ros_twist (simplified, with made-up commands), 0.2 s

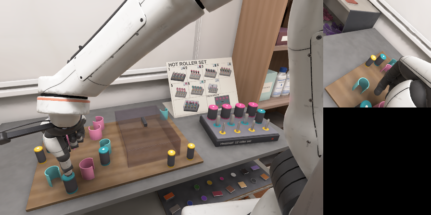R 333 500 127, -1 0 -100, 86 50 -1, 24, tips 21 35 176, 22 98 178, 9 61 105, -14 57 94, -30 55 85. Base. Camera -115 283 540, 87 -12 -47, -13 -99 2

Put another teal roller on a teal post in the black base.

twist: {linear: {x: 0.004, y: -0.007, z: 0.001}, angular: {x: 0.00, y: 0.00, z: 0.00}}
gripper: {position: 0.024}
thumb: {thumb_x: 0.000, thumb_y: 0.000, thumb_z: 0.000}
index: {index_x: 0.000, index_y: 0.000, index_z: 0.000}
middle: {middle_x: 0.000, middle_y: 0.000, middle_z: 0.000}
ring: {ring_x: 0.000, ring_y: 0.000, ring_z: 0.000}
little: {little_x: 0.000, little_y: 0.000, little_z: 0.000}
cmd_vel: {linear: {x: 0.000, y: 0.000}, angular: {z: 0.00}}
